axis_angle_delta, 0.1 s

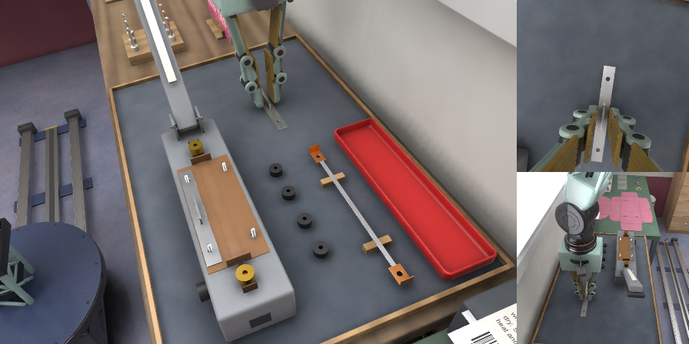R 731 -203 821, 0 0 -100, 100 1 0, 18. Camera 562 -781 1245, 16 67 -72, 94 -34 -11

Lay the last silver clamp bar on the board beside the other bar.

position: 0.0 0.0 3.1
